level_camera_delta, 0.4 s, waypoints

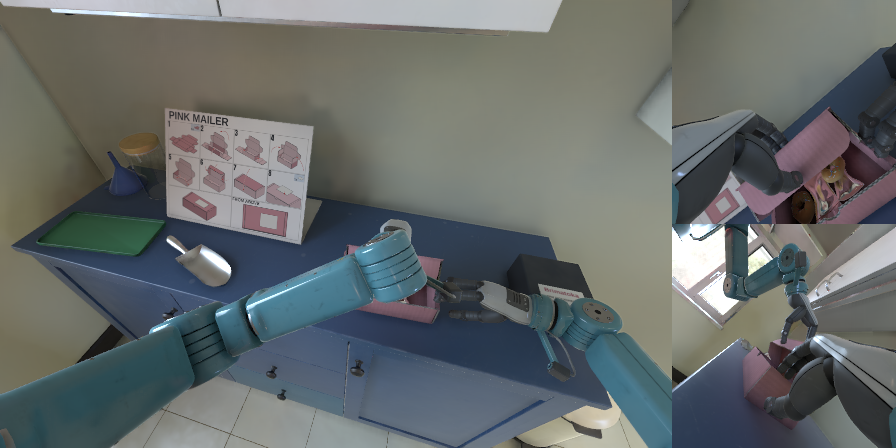R 227 511 294, -68 68 29, -63 -74 25, 40, tips 15 19 124, 21 74 126, 4 75 125. L 111 430 348, 5 97 23, -20 24 -95, 34, tips 15 -22 124, 21 -72 126, 4 -71 125. Base. Head 10 44. Camera 1362, 0 69 72, 100 0 0

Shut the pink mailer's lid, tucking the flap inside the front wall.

R500509499498500498485t500499500i501499499m500485496 L496528485531499495501t500500500i500499499m501499500
